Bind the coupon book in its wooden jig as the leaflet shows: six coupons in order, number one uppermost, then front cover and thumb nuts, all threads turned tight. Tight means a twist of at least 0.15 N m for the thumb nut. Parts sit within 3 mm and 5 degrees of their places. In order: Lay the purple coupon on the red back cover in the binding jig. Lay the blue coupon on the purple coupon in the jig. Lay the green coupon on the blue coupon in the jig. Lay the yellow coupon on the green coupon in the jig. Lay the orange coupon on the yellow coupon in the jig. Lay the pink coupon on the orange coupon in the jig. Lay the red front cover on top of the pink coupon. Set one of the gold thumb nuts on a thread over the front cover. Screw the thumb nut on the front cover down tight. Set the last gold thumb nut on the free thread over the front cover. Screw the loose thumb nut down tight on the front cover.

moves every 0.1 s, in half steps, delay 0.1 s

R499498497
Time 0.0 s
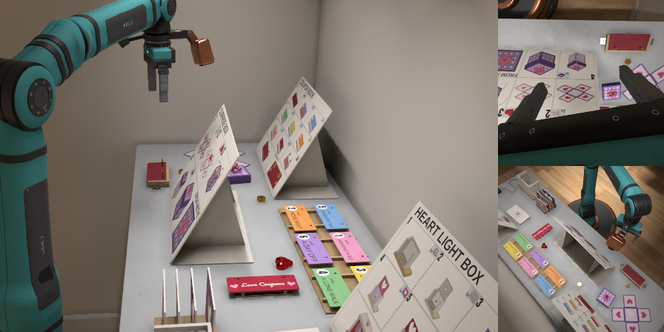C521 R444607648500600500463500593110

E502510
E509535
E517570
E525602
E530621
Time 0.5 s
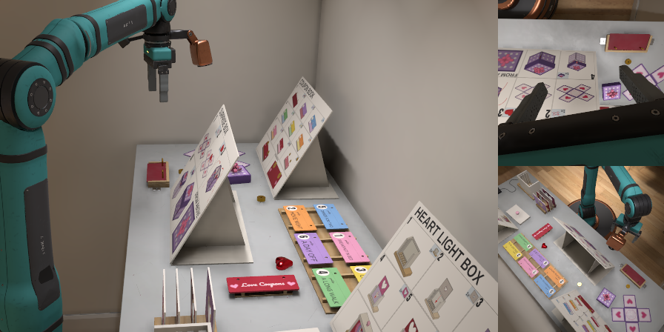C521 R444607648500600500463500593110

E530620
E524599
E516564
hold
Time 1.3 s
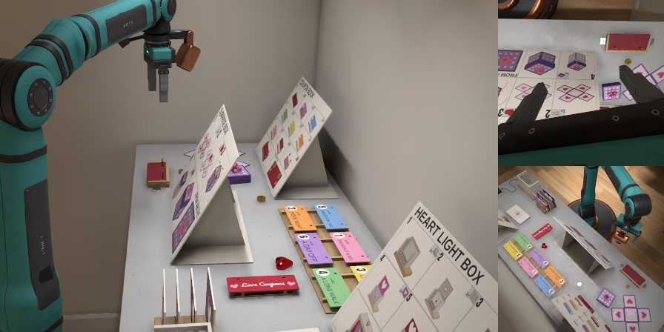C521 R444607648500600500463500593110

hold
R516496481501492496495
R534494462503484493491
R560490436507472488500
R579490419508466486497
R591490408510460485500
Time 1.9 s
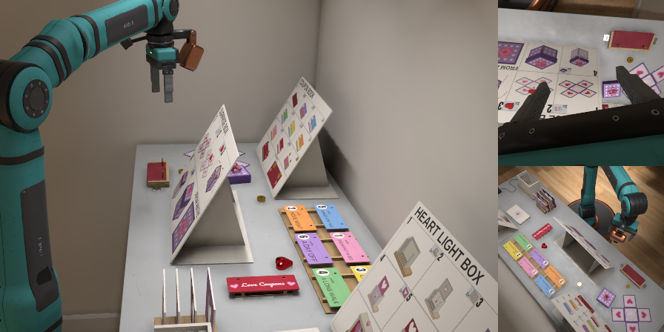C521 R448607644503600501457500590101

R596490404511458483497
R596490402512456481500
R596488402513456482500
R597488401514456483500
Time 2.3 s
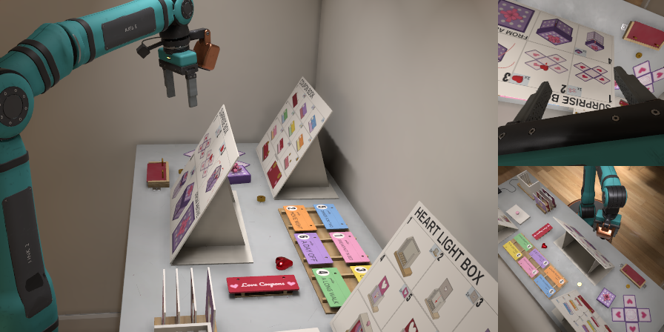C521 R463606629510599509437499578095

R597488402515456484495
R595490403516456485500
R594488404517456486500
R593488405518456487500
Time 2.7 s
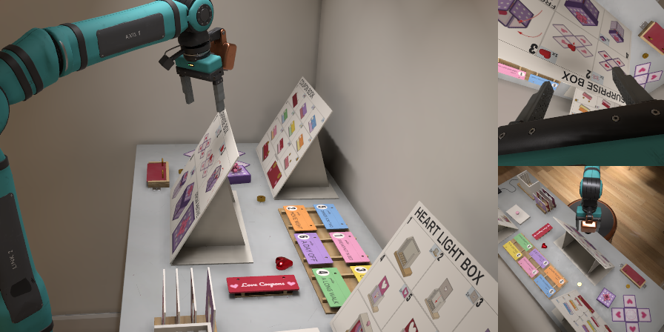C521 R479604614514597520420499560090

R595488404517458489495
R593488405517458490500
R593488403518458491497
R592488405518456492500
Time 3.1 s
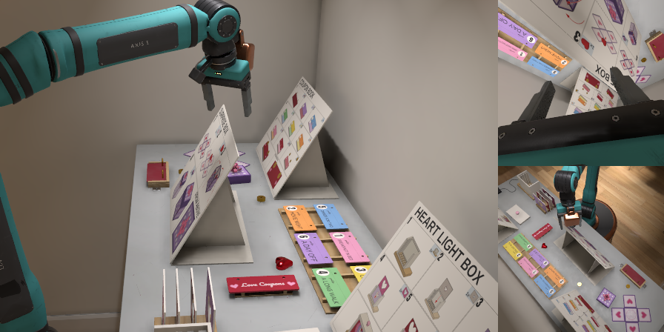C521 R494603599513594533408499539085

R591488404519456493500
R591490405520456496500
R590490405520456498495
R585490408520458499500
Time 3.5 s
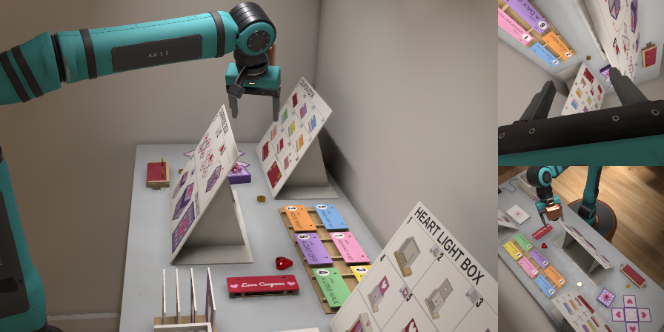C521 R508601584507589545401500515082

R578488412518462498500
R564492428514468500500
R547492445510476500500
R528496468506484500500
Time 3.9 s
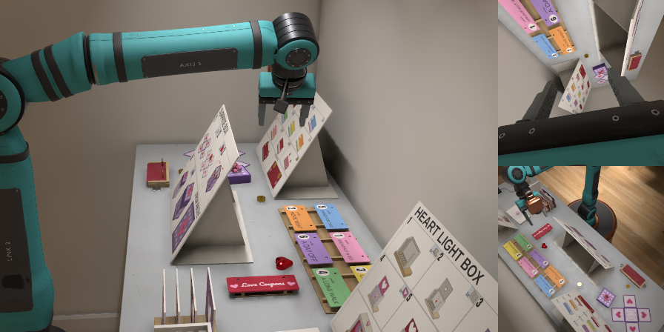C521 R522600569497583555400500493077

hold
hold
R498498500
hold
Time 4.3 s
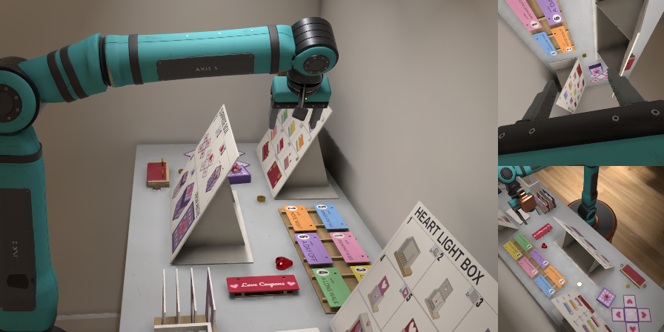C521 R526599565492582557401500486077

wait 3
R496496501
hold
hold
R503520505
R511548510
R522584517
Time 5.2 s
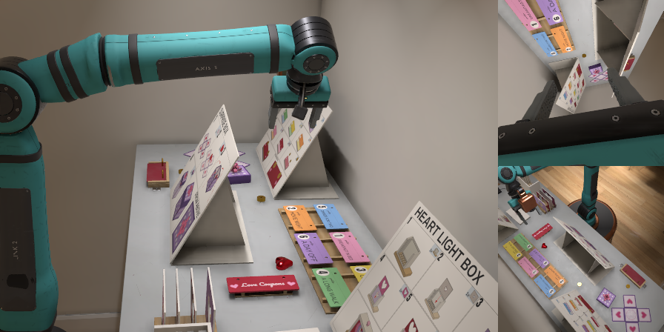C521 R526599566492582557401500486077

R529610522500498500500
R533624525
R535632525
R535634525500498500500
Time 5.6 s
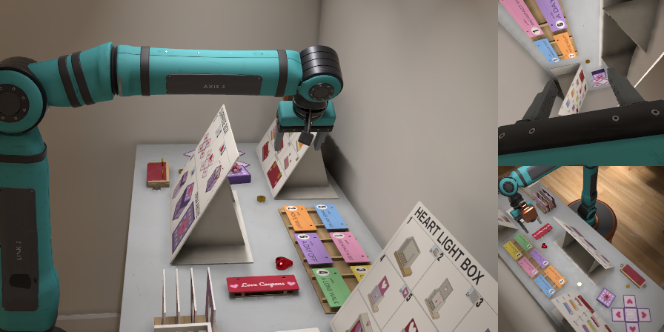C521 R530615569492582557401500486077

R535636525
R537636526
R536634526498498500500
R534630526
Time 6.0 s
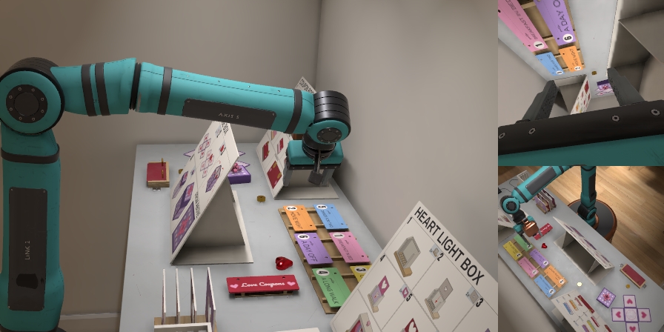C521 R536637573491582557401500485077

R532622525
R525602520
R520574515
R511544508
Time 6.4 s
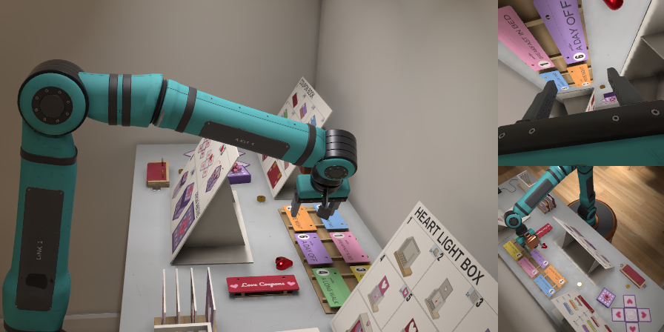C521 R542658577490582556401499484077

R503518505500500498500
hold
hold
hold
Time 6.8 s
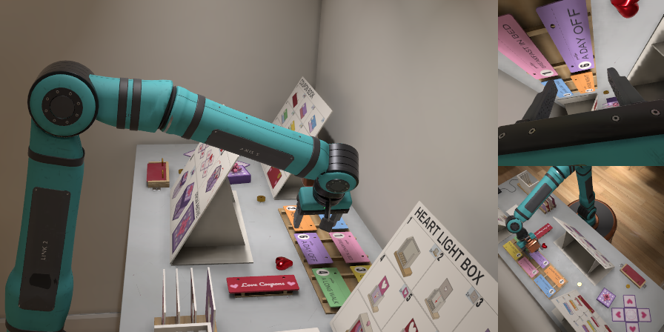C521 R543663578491582556401500484077

hold
R499520504
R498544510
R500566512
R498572512
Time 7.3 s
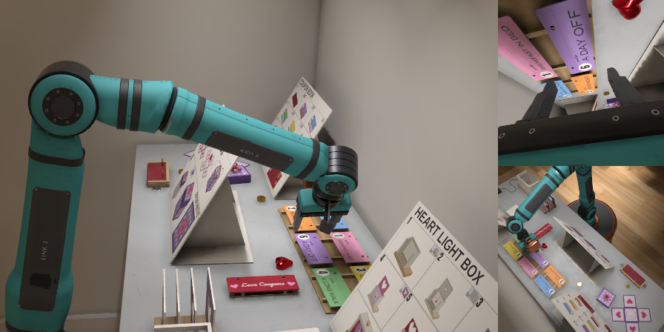C521 R543666579491582556401500484077

R499562508
R497548504
R498528502
hold
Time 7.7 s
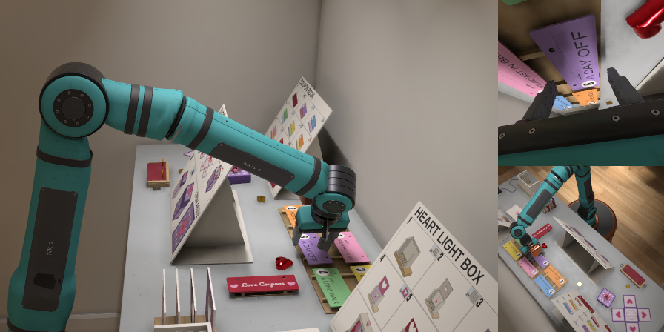C521 R544677580491582556401500484077

hold
hold
R498498500500500500468
hold
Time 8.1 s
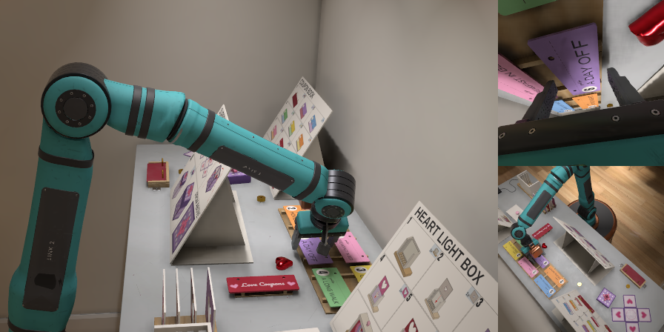C521 R543679580491582556401500484077

hold
hold
R500494500
R500478500
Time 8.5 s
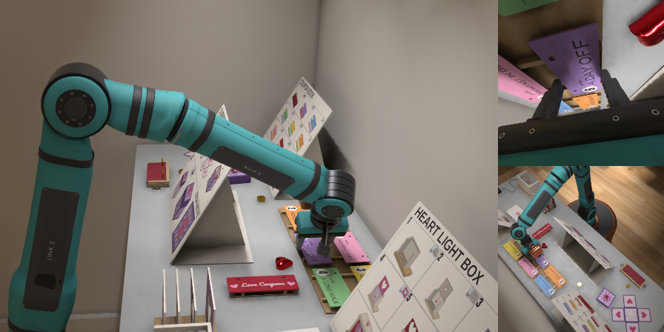C521 R543679580491582556401500484057

R498456500
R496422501
R493394503
R490372511
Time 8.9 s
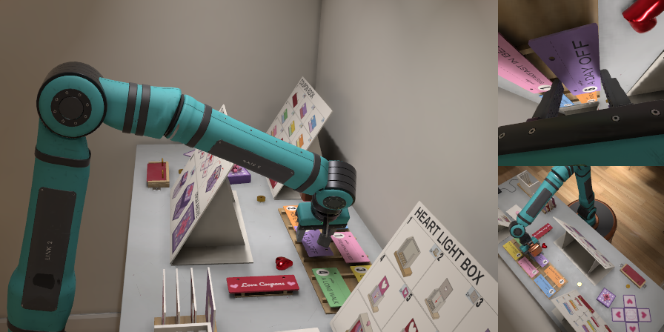C521 R543672580491582556401500484057

R483362515
R471360526
R462362536
R449368548
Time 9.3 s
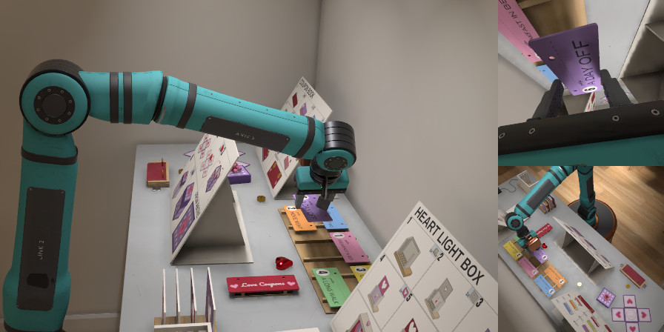C521 R541650583491582556401500484057

R442378557500500500500
R432388566
R425398573498500500500
R416410581
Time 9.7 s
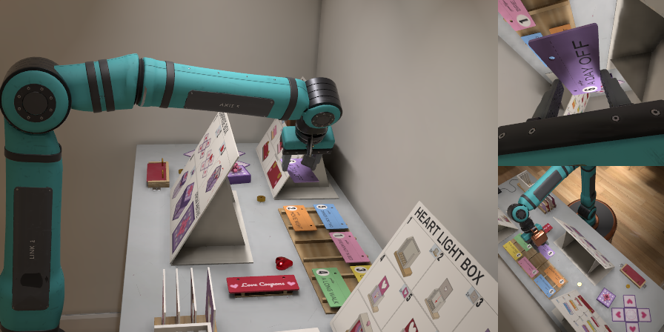C521 R532631592491583556401500484057

R411418587
R406426590500500500500
R406430590
R404436594500500500500
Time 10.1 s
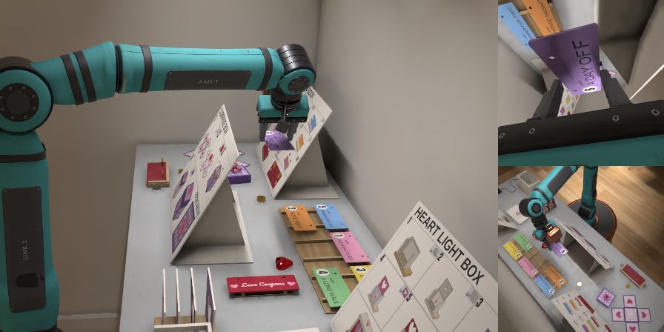C521 R518618606491583555401500484057

R404442596500500500500
R401454598498502500500
R399464597
R395476599
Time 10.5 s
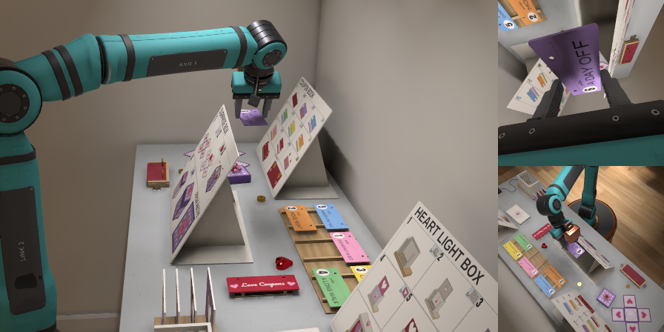C521 R503610622492584553401500485057

R395490601500500500500
R396504602500500500500
R396518602
R398530598500500500500
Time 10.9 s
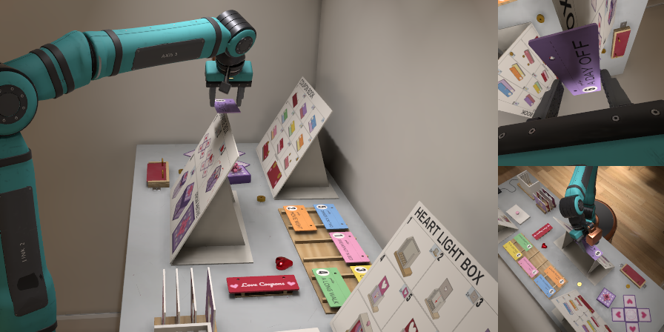C521 R486608638492585553401500485057

R399542596
R403552593498500500500
R405560593
R408566591
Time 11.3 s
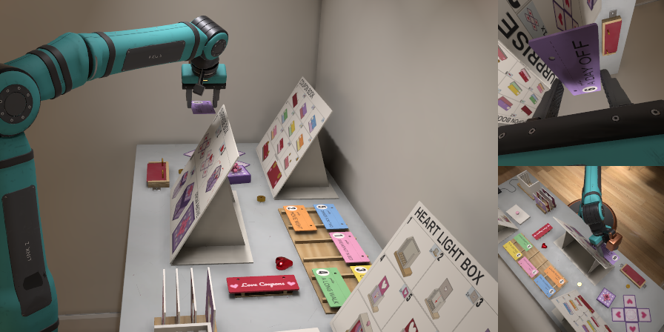C521 R470615654493585552401501486057

R408570590500502500500
R411576586
R413586582
R421596576500500502500
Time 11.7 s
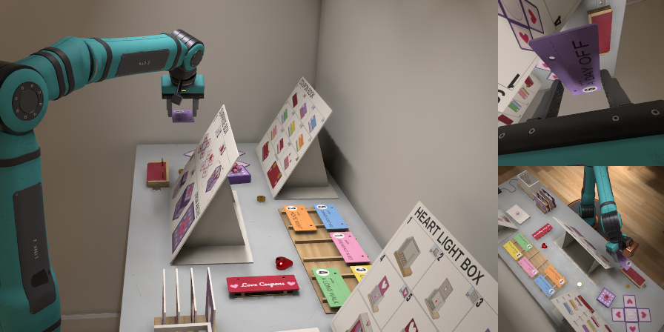C521 R456627668494586551401501487057

R428606569
R440616558498500500500
R449624547
R461626535
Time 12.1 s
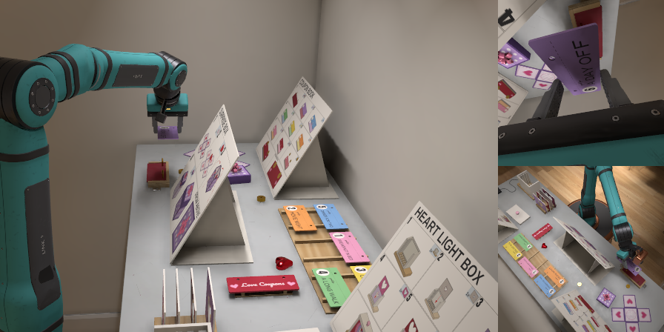C521 R445644680493586550401500487057

R470624524
R482604514
R489580505
R496548499
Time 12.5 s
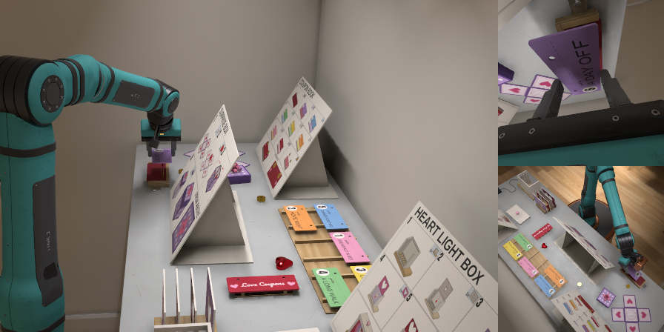C521 R440663684494586550401500487057

hold
hold
hold
hold
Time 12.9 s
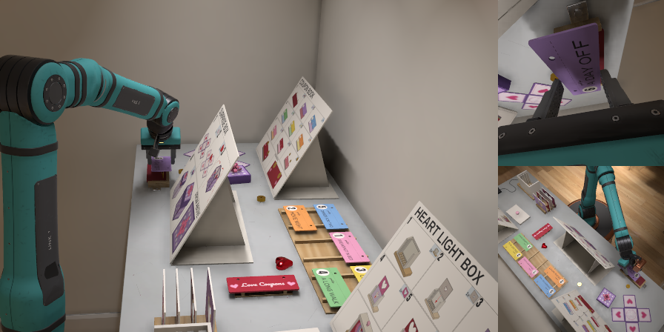C521 R440668684494586550401500487057

hold
hold
R501496496
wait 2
R490496513
R482496528
R474496545500500502500
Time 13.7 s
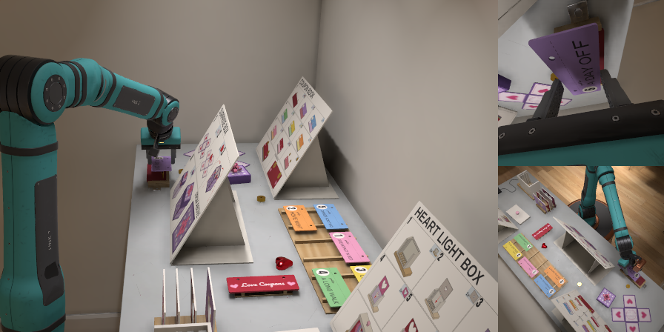C521 R440667685494586550401500487057

R471500551
R476504543
R482510528
R492508513
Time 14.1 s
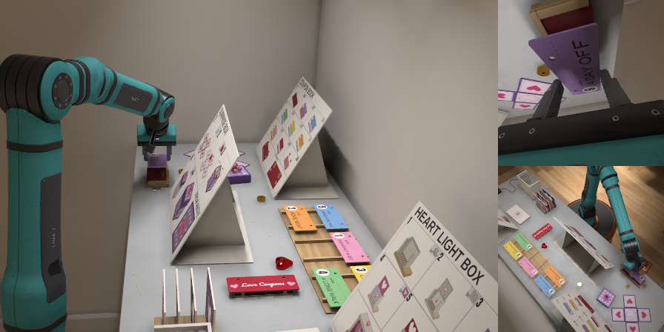C521 R436668693493586550401500487057

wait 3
R498498498
hold
R498500500
R498504500
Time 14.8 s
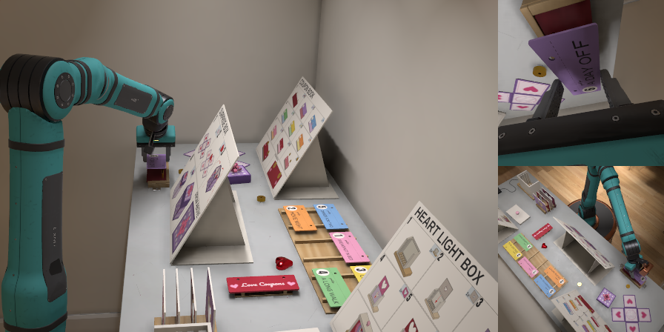C521 R435670694493586550401499487057

R498508498
R498510498
R498510498
R500510498
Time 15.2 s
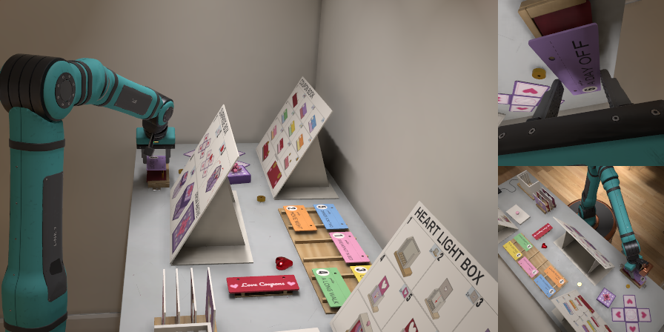C521 R435671694493586550401499487057

R498510498
R498510498
R498512498
R498512498
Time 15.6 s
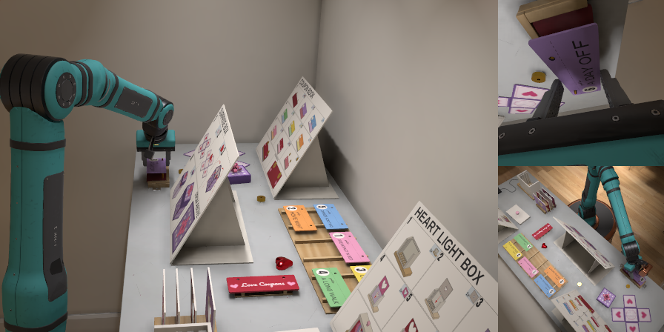C521 R435673694493586550401499487057

R500512498
R501508496
R499506496
R499504496
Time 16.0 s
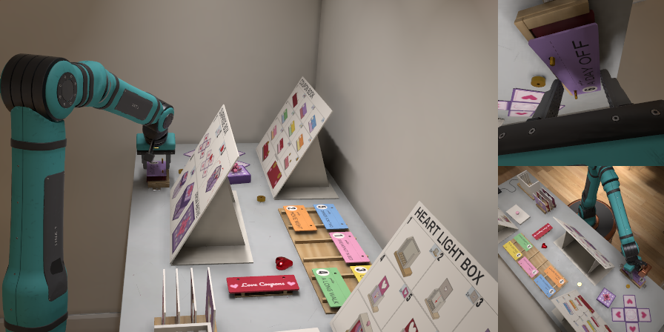C521 R435676694493586550401499487057

R498502498
R498502500
R498500502
hold
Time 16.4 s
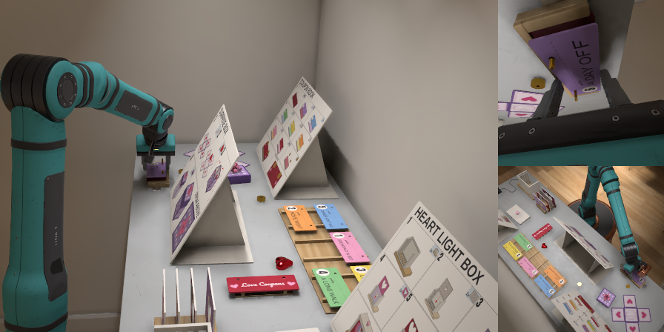C521 R435676694493586550401499487057

R500496500500500500515
hold
hold
hold
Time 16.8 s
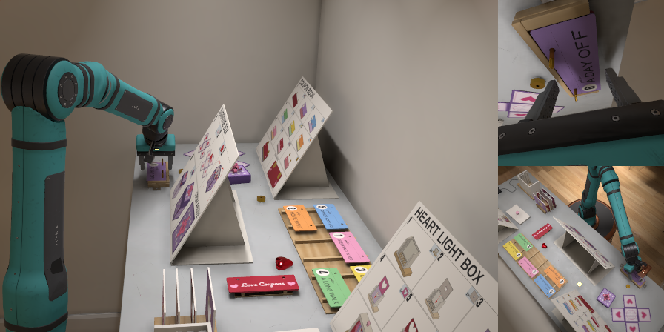C521 R435676694493586550401499487072

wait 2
R498472498
R498442498
R498404498
R498378498
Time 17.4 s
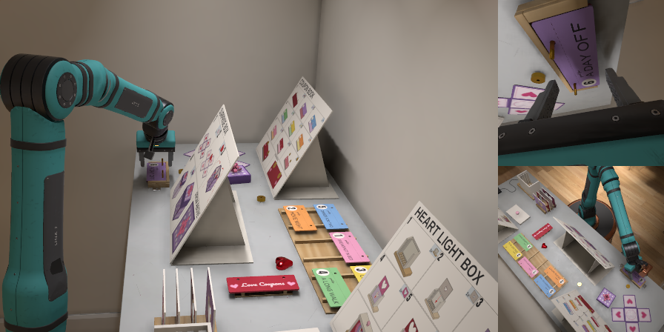C521 R435672694493586550401499487072

R503362496
R509354493
R520354487
R531356480
